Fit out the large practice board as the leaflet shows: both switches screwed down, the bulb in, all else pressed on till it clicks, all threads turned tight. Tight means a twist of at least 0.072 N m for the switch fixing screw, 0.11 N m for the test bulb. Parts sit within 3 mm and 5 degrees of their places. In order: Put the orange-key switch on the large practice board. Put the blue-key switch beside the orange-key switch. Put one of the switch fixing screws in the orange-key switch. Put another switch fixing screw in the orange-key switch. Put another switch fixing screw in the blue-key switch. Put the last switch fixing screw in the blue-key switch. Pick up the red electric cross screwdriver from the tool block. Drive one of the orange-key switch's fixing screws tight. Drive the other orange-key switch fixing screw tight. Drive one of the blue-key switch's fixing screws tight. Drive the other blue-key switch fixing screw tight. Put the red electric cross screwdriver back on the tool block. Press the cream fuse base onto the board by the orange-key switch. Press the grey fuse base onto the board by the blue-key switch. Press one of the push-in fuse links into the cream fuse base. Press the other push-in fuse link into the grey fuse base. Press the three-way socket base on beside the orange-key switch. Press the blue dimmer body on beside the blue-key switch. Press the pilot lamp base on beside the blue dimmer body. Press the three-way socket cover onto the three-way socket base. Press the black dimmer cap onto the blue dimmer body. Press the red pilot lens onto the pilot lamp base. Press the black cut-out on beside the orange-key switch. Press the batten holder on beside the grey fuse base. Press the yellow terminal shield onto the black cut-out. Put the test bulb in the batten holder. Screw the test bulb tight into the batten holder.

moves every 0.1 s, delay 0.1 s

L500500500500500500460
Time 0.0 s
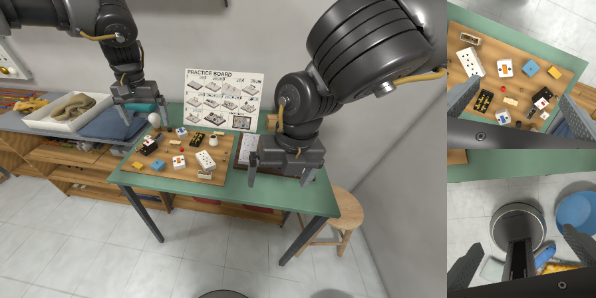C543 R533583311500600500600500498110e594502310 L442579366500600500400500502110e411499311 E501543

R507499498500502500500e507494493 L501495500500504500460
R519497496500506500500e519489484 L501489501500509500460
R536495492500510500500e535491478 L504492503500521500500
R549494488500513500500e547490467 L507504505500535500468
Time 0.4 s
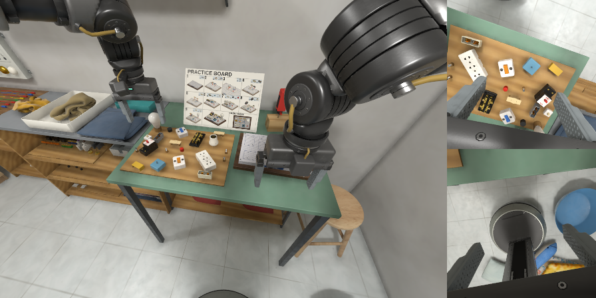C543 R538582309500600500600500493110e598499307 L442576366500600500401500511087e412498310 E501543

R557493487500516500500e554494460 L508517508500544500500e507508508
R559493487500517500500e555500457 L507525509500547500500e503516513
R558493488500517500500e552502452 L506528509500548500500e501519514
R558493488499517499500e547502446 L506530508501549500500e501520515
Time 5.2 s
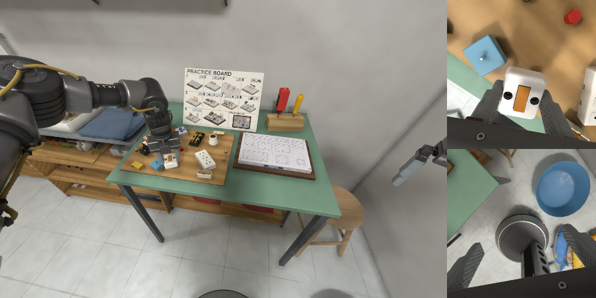C543 R603574295500600499575500434110e646505251 L446629369499600501596500529049e408535326 E501543

L475514459e462504484
L483515471e477505490
L491514484
L497509493
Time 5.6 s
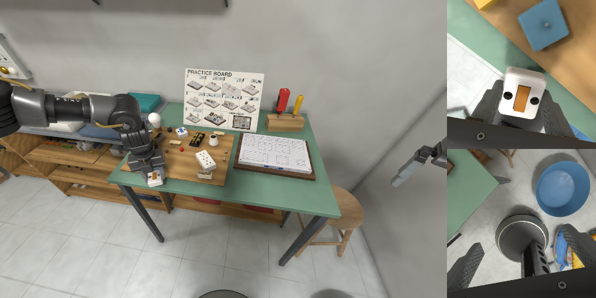C543 R603575295500600499576500434110e647505252 L436635352500600501596500529049e392537320 E501543

hold
hold
hold
R500499500 L500499500
R500496500e500495500 L500496500e500496500
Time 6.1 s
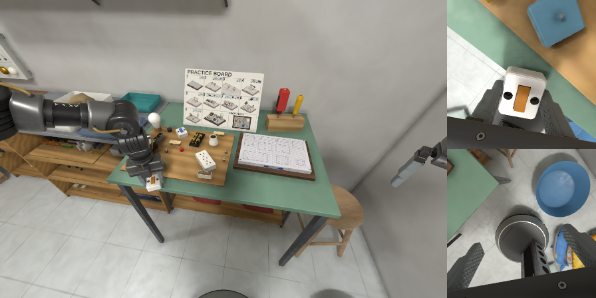C543 R603575295500600500575500434110e647505252 L435637350500600500596500529049e391538319 E501543

R500491500e500490500 L500491500e500491500
R500486500e500486500 L500486500e500486500
R500481499e500483500 L500481499e500482500
R500477499e500479499 L500477500e499478499
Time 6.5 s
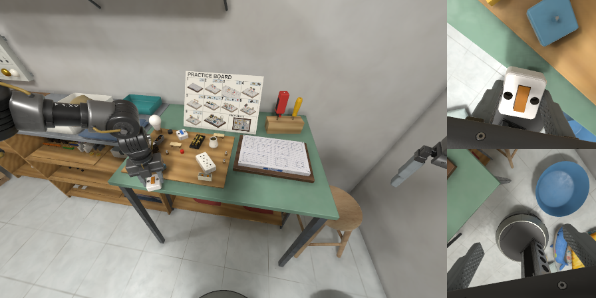C543 R603574295500600499575500434110e647506251 L435637350500600500596500529049e391539319 E501543

R500474500e499476498 L500473500e499475499
R500476500e499477499 L500476500e500477499
R500478500e500479500 L500478500e500478500
R500479500e500479500 L500479500e500479500
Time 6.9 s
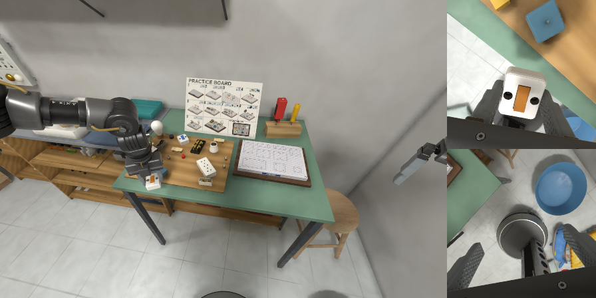C543 R603573295500600500575500434110e646505251 L435636350500600500596500529049e391538319 E501543

R500480500e500480500 L500480500e500480500
R500481499e501481500 L500481500e500481500
R500480499e501480500 L500480500e500480500
R500478500e500478500 L500478500e500478500
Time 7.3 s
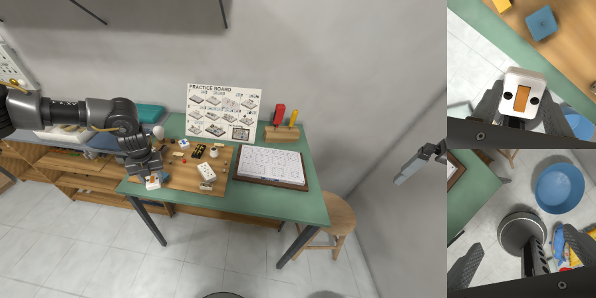C543 R603573295500600500575500434110e646505251 L435636350500600500596500529049e391539319 E501543

R499479500e500479500 L500479500e500479500
R499480500e500480500 L500480500e500480500
R500481500e500481500 L500480500e500481500
R500481500e500481500 L500480500e500481500
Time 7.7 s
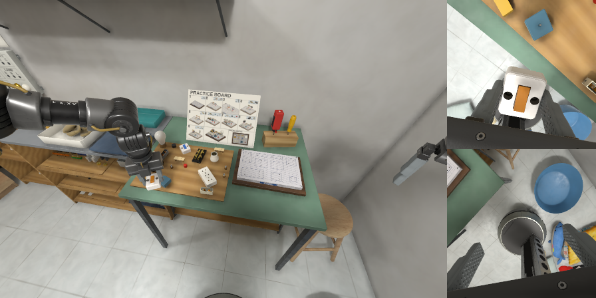C543 R603573295500600500575500434110e646505251 L435636350500600500596500529049e391538319 E501543

R500481500e500481500 L500480499e500480500
R500481500e500481500 L500481499e500481500
R500481500e500481500 L500481500e500481500
R500481500e501481500 L500482500e500482500
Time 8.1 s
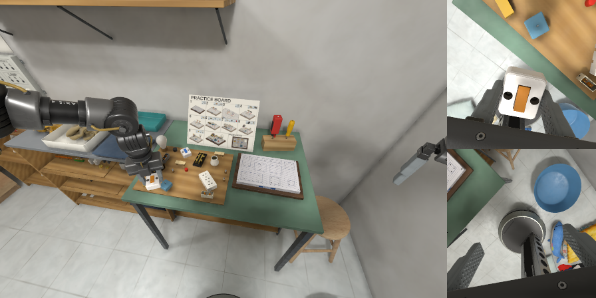C543 R603573295500600500575500434110e646505251 L435635350500600500596500529049e391538319 E501543

R500480500e501480500 L500480500e500480500
R500480499e501479500 L500479500e500479500
R500479499e500478500 L500478500e500478500
R500478500e500478500 L500478500e500478500
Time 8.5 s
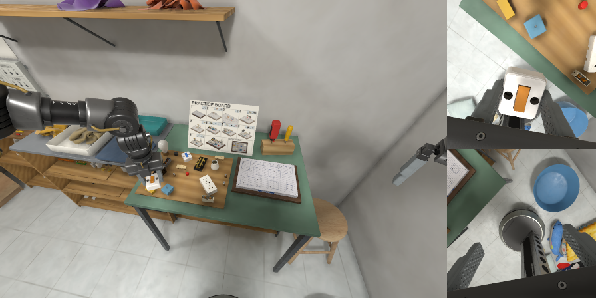C543 R603573295500600500575500434110e646505251 L435636350500600500596500529049e391539319 E501543

R500477500e500479500 L500478500e500478500
R500479500e500480500 L500479500e500479500
R500480500e500480500 L500480500e500480500
R500482500e501481500 L500482500e500481500
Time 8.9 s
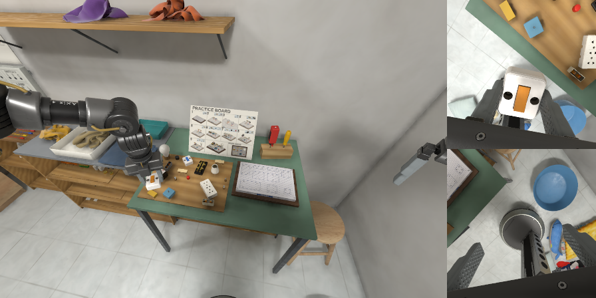C543 R603573295500600500575500434110e646505251 L435636350500600500596500529049e391538319 E501543

R500485500e501482501 L500484500e500483501
R500489499e502486501 L500489499e500487501
R500494499 L500494500e499492500
hold
